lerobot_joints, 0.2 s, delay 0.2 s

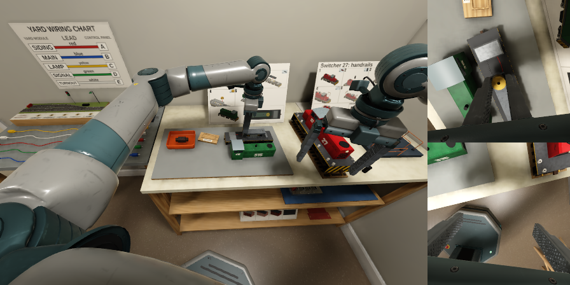R joints 100 44 -84 124 -77 97 -100, 486 -193 192, 0 0 -100, 0 -100 0, 128. L joints 87 19 -84 82 86 -94 161, 676 64 91, 0 0 -100, 99 16 0, 24. Torso joints 633. Camera 132 26 558, 64 23 -73, 33 -94 0
{"right_j1.pos": 99.6, "right_j2.pos": 44.3, "right_j3.pos": -83.9, "right_j4.pos": 123.6, "right_j5.pos": -77.2, "right_j6.pos": 96.8, "right_j7.pos": -99.6, "right_grip.pos": 100, "left_j1.pos": 87.1, "left_j2.pos": 19.0, "left_j3.pos": -84.3, "left_j4.pos": 81.5, "left_j5.pos": 86.3, "left_j6.pos": -93.9, "left_j7.pos": 161.2, "left_grip.pos": 19, "t1.pos": 633.0}

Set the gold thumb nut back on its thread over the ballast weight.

{"right_j1.pos": 99.6, "right_j2.pos": 44.3, "right_j3.pos": -83.9, "right_j4.pos": 123.5, "right_j5.pos": -77.2, "right_j6.pos": 96.8, "right_j7.pos": -99.6, "right_grip.pos": 100, "left_j1.pos": 86.9, "left_j2.pos": 18.9, "left_j3.pos": -84.5, "left_j4.pos": 81.3, "left_j5.pos": 86.3, "left_j6.pos": -93.7, "left_j7.pos": 149.6, "left_grip.pos": 0, "t1.pos": 633.0}
